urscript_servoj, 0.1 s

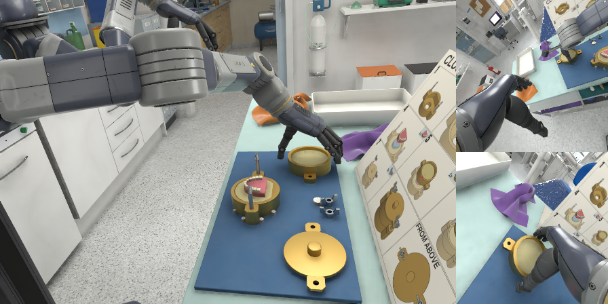R joints 4 89 -110 54 63 -66 86, 670 -62 36, 0 0 -100, 91 -41 0, 96, tips 15 -17 121, 21 110 121, 4 111 123, -12 112 119, -28 108 100. L joints -44 82 49 112 -58 -116 -56, 460 182 262, 0 0 -100, -98 17 0, 96, tips 15 12 123, 21 -106 124, 4 -106 125, -13 -107 122, -28 -104 102. Torso joints 580. Base. Camera 365 -688 433, 16 87 -47, 97 -24 -11
servoj([0.0784, 1.5595, -1.9205, 0.9341, 1.0969, -1.1544, 1.4949]) # right
rq_move(0) # right
set_thumb([0.015, -0.017, 0.121]) # right
set_index([0.021, 0.110, 0.121]) # right
set_middle([0.004, 0.111, 0.123]) # right
set_ring([-0.012, 0.112, 0.119]) # right
set_little([-0.028, 0.108, 0.100]) # right
servoj([-0.7634, 1.4393, 0.8608, 1.9616, -1.0153, -2.0173, -0.9761]) # left
rq_move(0) # left
set_thumb([0.015, 0.012, 0.123]) # left
set_index([0.021, -0.106, 0.124]) # left
set_middle([0.004, -0.106, 0.125]) # left
set_ring([-0.013, -0.107, 0.122]) # left
set_little([-0.028, -0.104, 0.102]) # left
set_torso([0.580])
set_base([0.000, 0.000, 0.0000])

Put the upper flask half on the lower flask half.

servoj([0.0789, 1.5539, -1.9229, 0.9362, 1.0904, -1.1516, 1.5026]) # right
set_thumb([0.015, -0.016, 0.120]) # right
set_middle([0.004, 0.110, 0.123]) # right
set_ring([-0.013, 0.112, 0.119]) # right
set_little([-0.028, 0.109, 0.099]) # right
set_base([0.000, 0.000, 0.0001])
